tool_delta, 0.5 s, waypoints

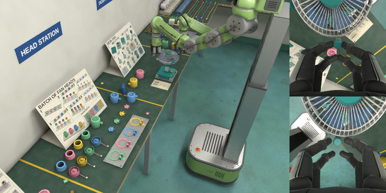R 301 1010 1754, 0 100 0, -56 0 83, 27, tips 19 -21 147, 18 22 147, -18 12 146, -18 -14 146. L 102 995 1673, 0 100 0, 24 0 -97, 14, tips 18 14 146, 18 -16 146, -18 -5 145, -18 5 145. Base. Camera 1197, 2 64 77, 100 -3 0

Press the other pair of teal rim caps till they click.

R499500499500500500497t500502500i500497500m500506500r500496500 L501500501500500500486t500487495i500517493m500516491r500484491 B500500500
